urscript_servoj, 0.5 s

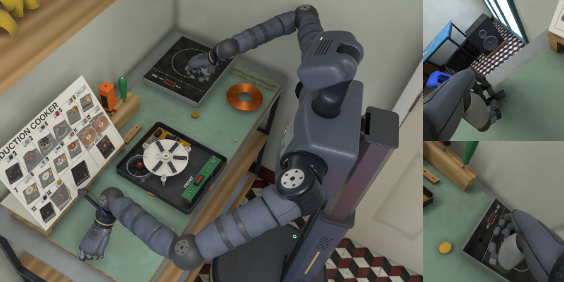R joints 65 78 -81 120 44 -59 65, 494 -359 963, 0 0 -100, 99 -17 0, 7, tips 18 31 106, 18 63 108, 6 43 74, -10 40 66, -21 39 60. L joints 58 37 -73 67 32 -88 109, 620 375 842, 0 0 -100, -26 -97 0, 2, tips 17 -34 106, 18 -59 108, 7 -43 65, -9 -41 58, -21 -40 53. Torso joints 756. Base. Camera 209 910 2253, 9 -61 -79, -96 -25 8
servoj([1.1355, 1.3669, -1.4195, 2.0875, 0.7673, -1.0256, 1.1274]) # right
rq_move(236) # right
set_thumb([0.018, 0.031, 0.106]) # right
set_index([0.018, 0.063, 0.108]) # right
set_middle([0.006, 0.043, 0.074]) # right
set_ring([-0.010, 0.040, 0.066]) # right
set_little([-0.021, 0.039, 0.060]) # right
servoj([1.0108, 0.6391, -1.2789, 1.1646, 0.5600, -1.5360, 1.8969]) # left
rq_move(250) # left
set_thumb([0.017, -0.034, 0.106]) # left
set_index([0.018, -0.059, 0.108]) # left
set_middle([0.007, -0.043, 0.065]) # left
set_ring([-0.009, -0.041, 0.058]) # left
set_little([-0.021, -0.040, 0.053]) # left
set_torso([0.756])
set_base([0.000, 0.000, 0.0000])

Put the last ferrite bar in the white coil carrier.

servoj([1.1346, 1.3658, -1.4202, 2.0860, 0.7659, -1.0245, 1.1279]) # right
rq_move(237) # right
set_middle([0.006, 0.044, 0.073]) # right
servoj([1.0888, 0.7426, -1.3383, 1.5092, 0.5782, -1.5348, 1.6931]) # left
rq_move(255) # left
set_thumb([0.018, -0.040, 0.104]) # left
set_index([0.019, -0.053, 0.104]) # left
set_middle([0.007, -0.044, 0.063]) # left
set_ring([-0.010, -0.044, 0.055]) # left
set_little([-0.021, -0.041, 0.051]) # left
set_base([0.000, 0.000, 0.0002])
